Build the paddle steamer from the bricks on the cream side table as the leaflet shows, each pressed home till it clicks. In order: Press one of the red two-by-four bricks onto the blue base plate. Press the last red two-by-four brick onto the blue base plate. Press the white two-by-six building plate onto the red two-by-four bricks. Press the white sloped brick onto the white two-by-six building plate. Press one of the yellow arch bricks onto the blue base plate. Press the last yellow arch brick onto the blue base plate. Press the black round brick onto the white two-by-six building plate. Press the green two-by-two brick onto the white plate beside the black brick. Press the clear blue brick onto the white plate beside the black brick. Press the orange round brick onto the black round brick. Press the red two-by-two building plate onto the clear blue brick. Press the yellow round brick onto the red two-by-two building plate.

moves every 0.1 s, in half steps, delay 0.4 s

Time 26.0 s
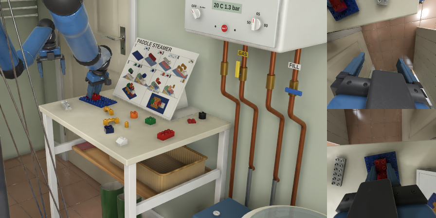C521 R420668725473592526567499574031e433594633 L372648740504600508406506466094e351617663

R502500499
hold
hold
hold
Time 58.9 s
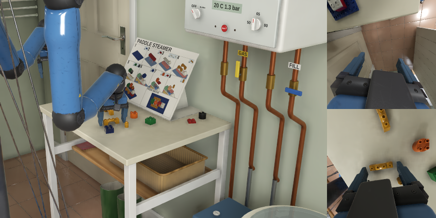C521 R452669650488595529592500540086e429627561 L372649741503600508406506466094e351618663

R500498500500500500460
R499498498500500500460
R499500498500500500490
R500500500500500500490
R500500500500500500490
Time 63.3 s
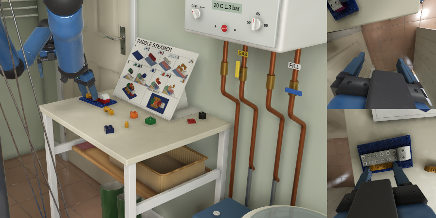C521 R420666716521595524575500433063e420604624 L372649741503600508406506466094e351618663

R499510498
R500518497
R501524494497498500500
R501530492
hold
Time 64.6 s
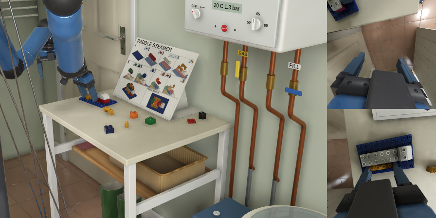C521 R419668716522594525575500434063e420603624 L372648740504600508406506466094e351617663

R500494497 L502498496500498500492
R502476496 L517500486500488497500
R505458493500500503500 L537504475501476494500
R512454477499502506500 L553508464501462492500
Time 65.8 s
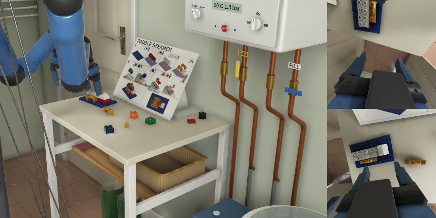C521 R427655702513596524571507430073e426614610 L392652727509599512434515427086e354622652

R515490385505510506500 L576504438491446486500
R508492383507508505500 L578500437490446488500
R505492385505508503500 L576498435490446490500
R500492389505510503500 L575494434488446492500
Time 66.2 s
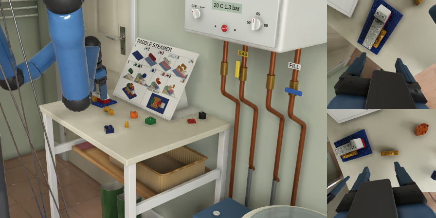C521 R435651678506596526565516426073e431624589 L409655714513598515471518406086e357624645

R497492394505510503500 L572494433488446492500
R495494409504508502500 L569500439488448492500
R493496428503506500500 L564506445488454494500
R496498460 L548518464491468495500
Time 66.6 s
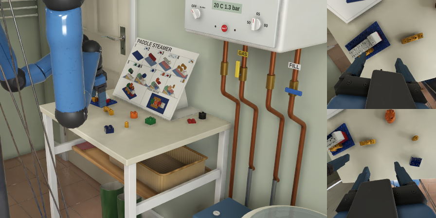C521 R438649653503595531559523423073e430627563 L427655700515598514514512402086e361623641

L529526482495482497500
L513522494496492498500
L504508499499498498500
hold
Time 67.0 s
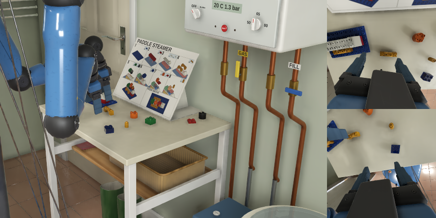C521 R437647632504594534554527420073e428624540 L442655686515598512551503414086e368622640

hold
hold
hold
R500500500 L503522503
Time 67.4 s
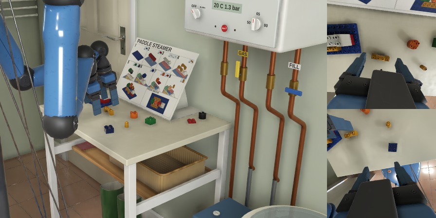C521 R436647631504594534554527420073e428624538 L446659684515598511558500419086e369621639

L505544506
L507548505
L505538503
L504522502
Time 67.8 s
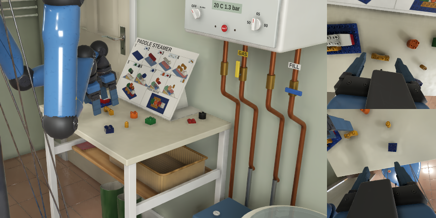C521 R436647631504594534554527420073e428624538 L446659683516598511558500418086e369621639

hold
hold
L499498498500500500460
L499500498500500500460
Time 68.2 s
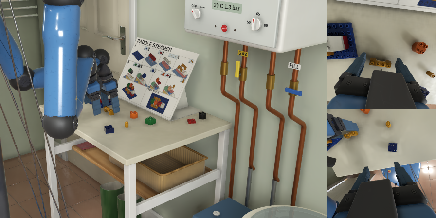C521 R436647631504594534554527420073e428624538 L447669684516598511558500418086e369621639

L500500500500500500460
hold
L500498500500500500460
L500500500500500500460
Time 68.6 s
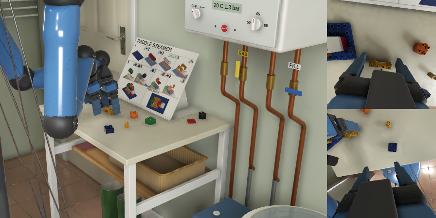C521 R436647631504594534554527420073e428624538 L448669684516598511558500418086e369621639

L500500500500500500490
L500500500500500500490
L500500500500500500490
hold
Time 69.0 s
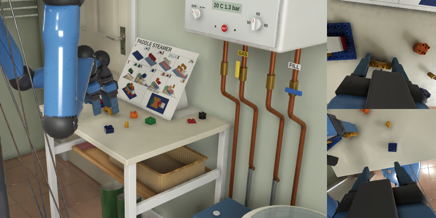C521 R436647631504594534554527420073e428624538 L448669684516598511558500418062e369621639

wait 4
L498474501
L496448508500498500500
L488438533500494500500
L477438560500490500500
L467446586500488500500
L461458604501486502500
L459474611501484502500
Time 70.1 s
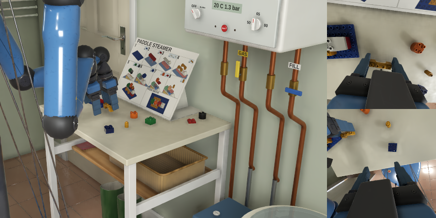C521 R436647631504594534554527420073e428624538 L447664685516598511558500419062e370621640

L462486611500484500500
L468498601500486500500
L473510587501488502500
L481524556501492502500
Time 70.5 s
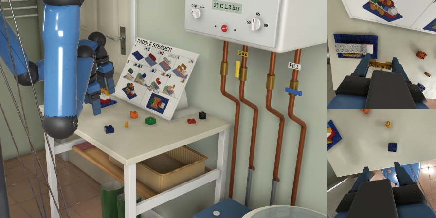C521 R436647631504594534554527420073e428624538 L440652703515598512565500424062e372618648

L490532529502496499500
L496522511
hold
hold
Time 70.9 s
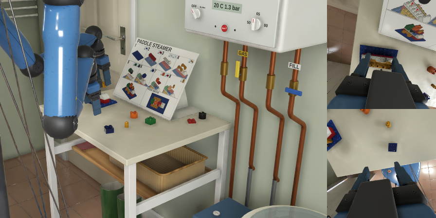C521 R436647631504594534554527420073e428624538 L433652725513598513573500432062e374613660

hold
hold
L500512500
L497522500500498500500
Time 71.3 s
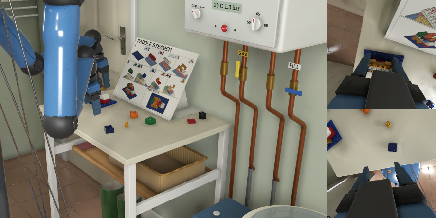C521 R436647631504594534554527420073e428624538 L431656730513598514574500433062e373613661

L497526500
L500524500
L501520502
L500516500
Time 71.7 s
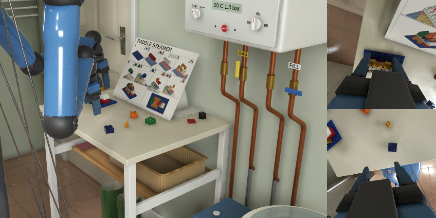C521 R436647631504594534554527420073e428624538 L431658729513598514575500433062e373613661

L499518498
L499518498
L499512498
hold
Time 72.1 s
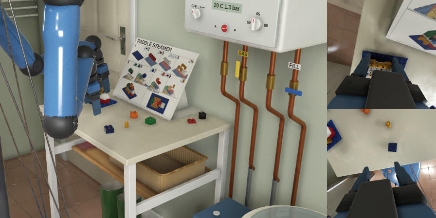C521 R436647631504594534554527420073e428624538 L431663730513598514575500434062e372613661

hold
hold
hold
L500502500
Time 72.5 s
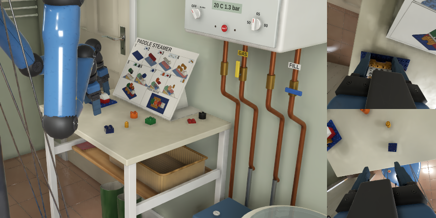C521 R436647631504594534554527420073e428624538 L431666729513598514575500434062e372614660

L500504500
L499510498
L499516498
L496522495
L495526494498500501500
L495528494
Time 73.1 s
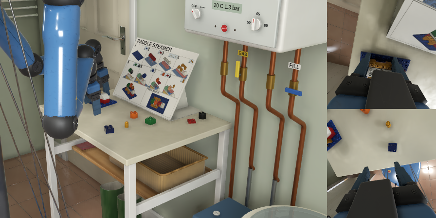C521 R436647631504594534554527420073e428624538 L431667729513598514575500434062e372614660

hold
hold
L497514497
L500502500498500501510
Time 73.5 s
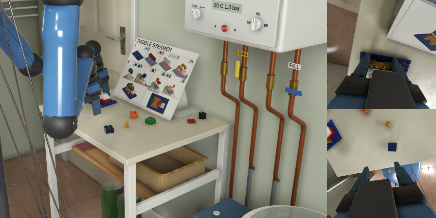C521 R436647631504594534554527420073e428624538 L431668729513598515575500434062e372614660

L500500500
hold
hold
R503498500500500500481 L500494500
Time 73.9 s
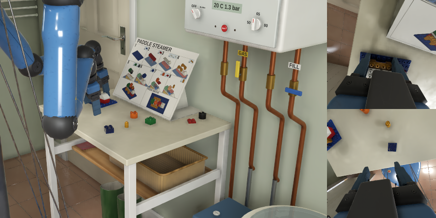C521 R436647631504594534554527420073e428624538 L431668729513598515575500434062e372614660

R522496505500498497500 L497476500
R547494513498494494500 L493456501500498500500
R569496521496492493500 L474450506500492500500
R585498526497490490500 L452456514502488499500
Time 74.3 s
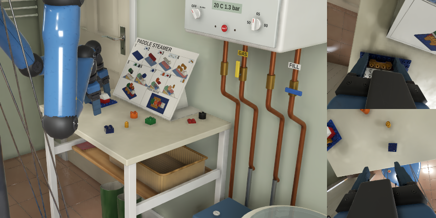C521 R437647631504594534554527420073e428624538 L431668729513598514575500434072e372614660

R601498526497490487500 L424468518504482499500
R610498524497488487500 L406480520506478498500
R615498520497488487500 L393494520506476498500
R616500519497488487500 L387504520506476498500
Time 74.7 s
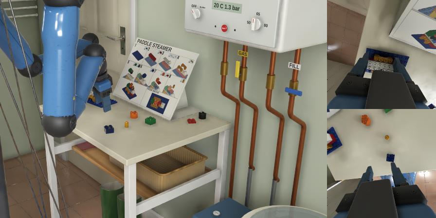C521 R449646635506594533559523422054e426625544 L427659730513598515578500437072e371614660

R616502516498488488500 L386514518507476496500
R617502513497488490500 L389522518509478498500
R617502513498490491500 L393526517509478498500
R616502516500490490500 L402526516509480498500
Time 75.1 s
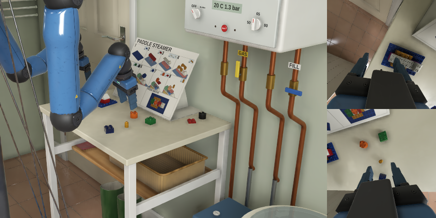C521 R473646640511594532567516428054e428627559 L405655735512597522587501451072e361619656

R616504519500488490500 L415526513506482498500
R614506526498488491500 L434522510504486499500
R610508537498488491500 L464514506503492500500
R604510549500488490500 L488504502
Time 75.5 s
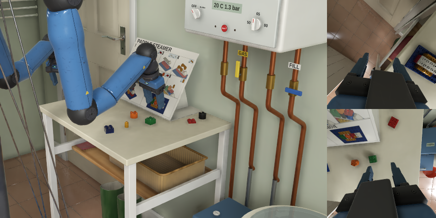C521 R499647643515594532574511434054e438627572 L381660738510595529594501466072e351623649

R592514562500490490500
R579516572499492493500
R562520573501492494500
R546524569501494494500
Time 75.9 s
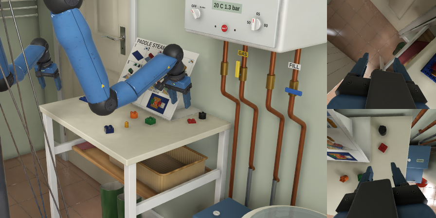C521 R524648650517593532581505442054e454622582 L369664740508594533597500474072e346625645

R530528553501496494500 L500500500
R516528536
R507518518
R501506507
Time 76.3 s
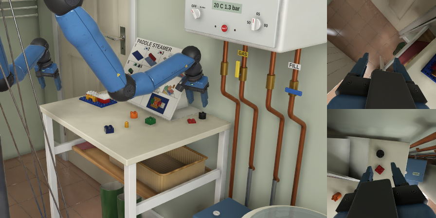C521 R540653665519592533585502447054e467614594 L369664740508594533597501474072e346625645

hold
hold
hold
hold
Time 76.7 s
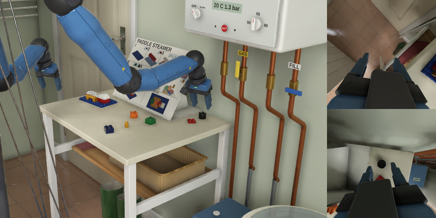C521 R544658671520592533586500448054e472609599 L369664740508594533597501474072e346625645

R501514504
R505528509
R507536512
R509536514
R506532511
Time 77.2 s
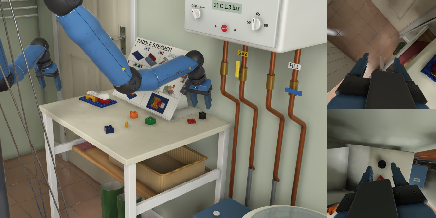C521 R544658671520592534585500448054e472609599 L369664740508594533597501474072e346625645

R505522509
R503512503
hold
hold
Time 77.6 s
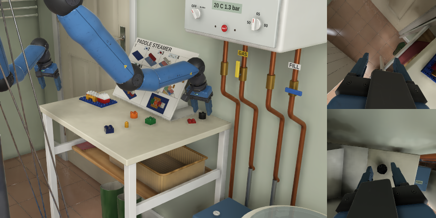C521 R545666674520592533586500448054e473607601 L369664740508594533597501474072e346625645

R500498500500500500460
R500500500500500500460
R500500500500500500460
hold
R500498500500500500462
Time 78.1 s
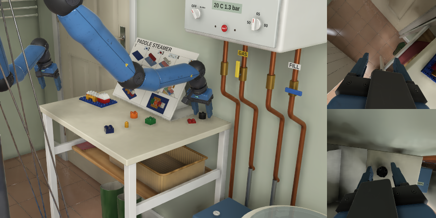C521 R546668675520592534586500448054e474606602 L369664740508594533597501474072e346625645

hold
hold
hold
hold
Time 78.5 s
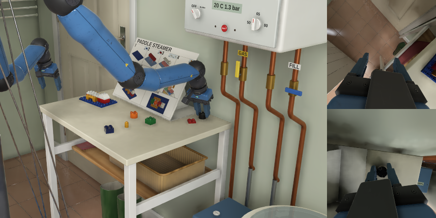C521 R546669675520592534586500448031e475606602 L369664740508594533597501474072e346625645

hold
R497478497
R496456493500498500500
R489452480497496500500
R482456468497494500500
R470458450497492500500
R454458434497490500500
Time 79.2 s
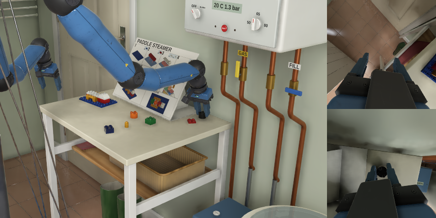C521 R546666675520592534586500448031e474606602 L369664740508594533597501474072e346625645

R430458436496486498500
R407460449496484498500
R390468476497486500500
R383476502498488501500
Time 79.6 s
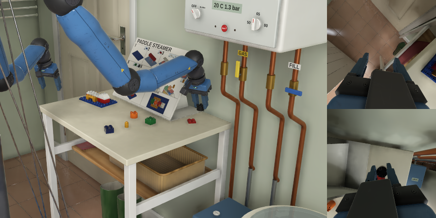C521 R542656668520592533588499452031e470611597 L369664740508594533597501474072e346625645

R382482526498490501500
R383488544498490501500
R386494557500490503500
R390498564501492502500
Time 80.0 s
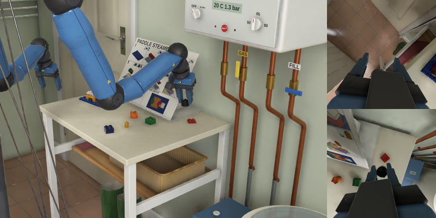C521 R526648657518593533592496460031e457620587 L369664740508594533597501474072e346625645

R395500570501494502500
R396502575501494502500
R398504578501494502500
R402504580503494503500
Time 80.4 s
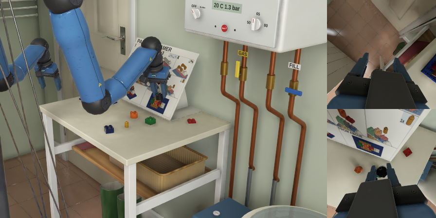C521 R497644666515593534595496468031e446623586 L369664740508594533597501474072e346625645

R405504580504494502500
R405506580503494500500
R404508581501496502500
R405510583503496503500
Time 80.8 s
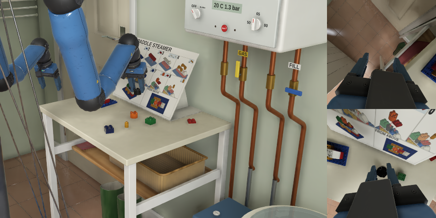C521 R474645682513593535596497472031e441622592 L369664740508594533597501474072e346625645

R406512584504494502500
R409512582
R418514574503496500500
R431520561
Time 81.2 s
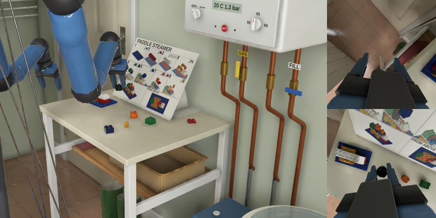C521 R453646699511593536597498476031e436618603 L369664740508594533597501474072e346625645

R451524545501498502500
R470524530
R486516514
hold
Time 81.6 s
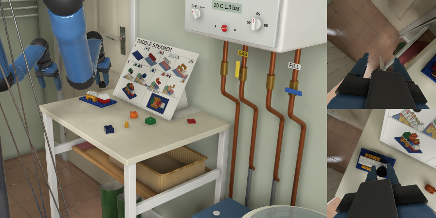C521 R433650717510592538598499479031e429610616 L369664740508594533597501474072e346625645

R502500499
hold
hold
hold
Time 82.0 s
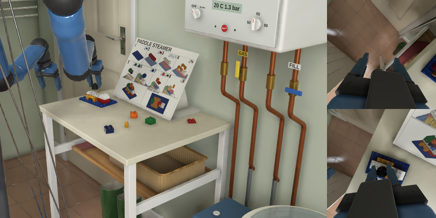C521 R425655724509592538598499480031e426606622 L369664740508594533597501474072e346625645

R502512499501500502500
R502522499
R502520499
R502512499
